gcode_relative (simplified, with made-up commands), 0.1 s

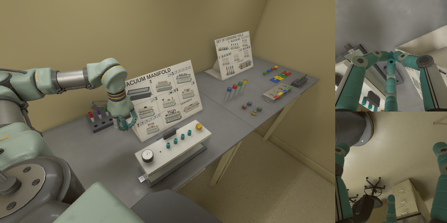R 333 -430 441, 0 0 -100, 14 -99 0, 142, tips 0 -84 145, 73 42 146, -72 42 146. L 332 431 151, 0 1 -100, 27 96 1, 10, tips 0 13 146, 11 -6 146, -11 -7 146. Base. Head 35 42. Camera 92 48 612, 60 43 -68, 58 -82 0

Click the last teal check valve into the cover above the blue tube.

T2 G91 G1 X0.6 Y-23.5 Z1.1 A0.0 B0.0 C0.0 S0.0
